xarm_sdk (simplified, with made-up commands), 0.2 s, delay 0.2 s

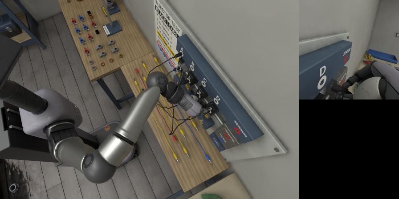R 601 -305 1232, 66 -11 -74, -1 -99 14, 4, tips 14 28 104, 13 50 105, 6 38 53, -8 36 48. Base. Camera 375 -426 1819, 10 38 -92, 89 -45 -8
arm.set_servo_cartesian([600.8, -304.9, 1232.3, 169.1, -40.9, 6.6])
arm.set_gripper_position(39)
arm.move_thumb(14.3, 27.6, 104.1)
arm.move_index(13.3, 49.7, 105.1)
arm.move_middle(5.5, 38.0, 53.4)
arm.move_ring(-8.4, 35.9, 47.8)
base.move(0.0, 0.0, 0.0)

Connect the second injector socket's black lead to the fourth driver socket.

arm.set_servo_cartesian([618.9, -304.5, 1231.8, 167.7, -41.9, 7.4])
arm.set_gripper_position(0)
arm.move_thumb(13.3, 33.6, 103.1)
arm.move_index(14.3, 43.1, 103.0)
arm.move_middle(5.5, 37.0, 54.4)
arm.move_ring(-8.4, 35.9, 47.9)
